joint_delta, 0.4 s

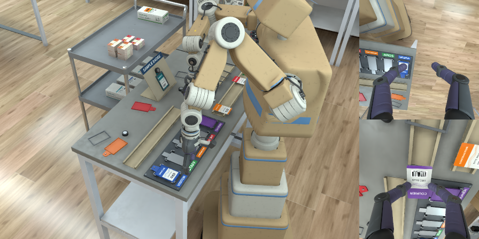R joints 83 34 -105 109 -70 -12 1, 336 -222 69, 1 6 -100, -95 31 1, 36, tips 0 -25 146, 0 27 147. L joints 139 -17 146 126 36 19 73, 324 332 226, 0 0 -100, 22 98 0, 53, tips 0 35 146, 0 -35 147. Torso joints 621. Base. Camera 292 1203 1204, 6 -75 -66, -100 -7 0

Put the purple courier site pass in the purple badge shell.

R486459503565483439901485t500503499i500495499 L500500500500500500500499t500500500i500499500 B500500500
